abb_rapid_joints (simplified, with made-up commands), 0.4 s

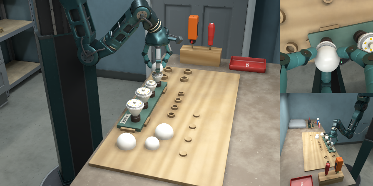R joints -53 4 134 26 -104 152, 231 279 114, 1 -1 -100, 9 -100 1, 40, tips 0 -27 152, 25 14 152, -25 14 152. Torso joints 719. Base. Camera 1313 -286 642, -81 36 -47, 42 91 -3
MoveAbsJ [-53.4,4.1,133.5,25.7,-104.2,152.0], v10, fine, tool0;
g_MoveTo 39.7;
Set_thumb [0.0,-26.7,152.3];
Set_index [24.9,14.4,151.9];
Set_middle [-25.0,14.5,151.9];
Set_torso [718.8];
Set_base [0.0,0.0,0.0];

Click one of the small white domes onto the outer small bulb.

MoveAbsJ [-53.3,3.4,132.7,25.7,-102.9,151.5], v20, fine, tool0;
g_MoveTo 24.9;
Set_thumb [0.0,-22.2,150.8];
Set_index [20.4,9.9,150.2];
Set_middle [-20.6,12.0,151.1];
Set_base [-0.1,0.0,0.0];
